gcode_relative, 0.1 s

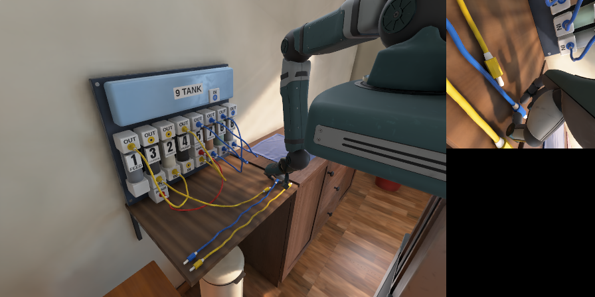R 391 -213 1, 0 -45 -90, 100 -1 0, 11, tips 17 29 106, 17 65 107, 6 44 74. Camera 13 476 550, 64 -62 -45, -70 -71 -2

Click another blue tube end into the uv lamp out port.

G91 G1 X0.0 Y0.0 Z0.0 A0.0 B0.0 C0.0 S10.7
M100 (thumb) 0.6 -0.2 1.0
